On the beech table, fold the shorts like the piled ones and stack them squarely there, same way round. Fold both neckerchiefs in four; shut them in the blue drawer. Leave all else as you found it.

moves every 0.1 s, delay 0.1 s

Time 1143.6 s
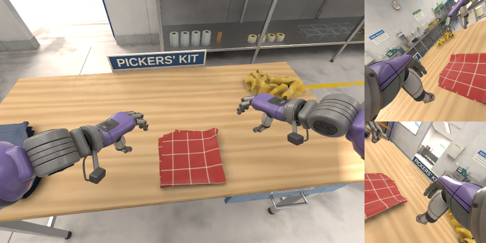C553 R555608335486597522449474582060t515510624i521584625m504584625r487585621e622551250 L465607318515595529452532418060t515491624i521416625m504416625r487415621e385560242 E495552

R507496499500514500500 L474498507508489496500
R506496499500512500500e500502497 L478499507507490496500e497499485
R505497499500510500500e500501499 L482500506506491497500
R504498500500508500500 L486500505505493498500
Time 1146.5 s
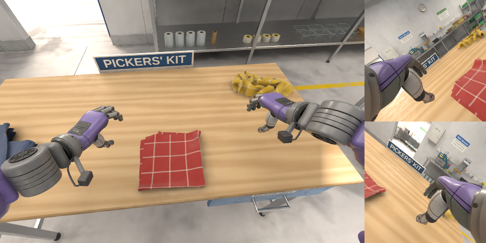C553 R560605334492597525474474593060t515510624i521584625m504584625r487585621e621553246 L450606323514587547475549417060t515491624i521416625m504416625r487415621e381560230 E495552

B502466501
B502464501
B502462501
B502461501
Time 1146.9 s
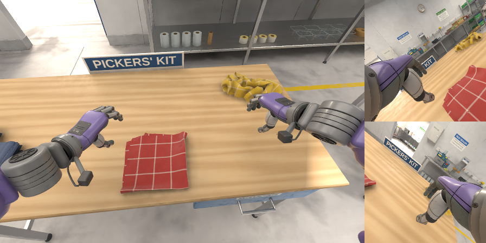C553 R560605334492597525474474593060t515510624i521584625m504584625r487585621e621553246 L450606323514587547475549417060t515491624i521416625m504416625r487415621e381560230 E495552

B502460501
B502459501
B502459501
B502459501
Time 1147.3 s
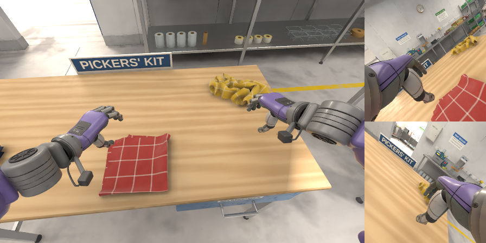C553 R560605334492597525474474593060t515510624i521584625m504584625r487585621e620553246 L450606323514587547475549417060t515491624i521416625m504416625r487415621e381560230 E495552

B502460501
B502459501
B502460501
B502461501
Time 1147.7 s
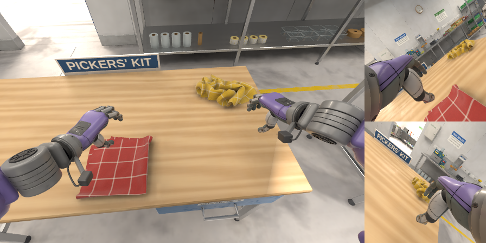C553 R560605334492597525474474593060t515510624i521584625m504584625r487585621e623553247 L450606323514587547475549417060t515491624i521416625m504416625r487415621e383560230 E495552

B501462501
B501463501
B502464501
B502466501
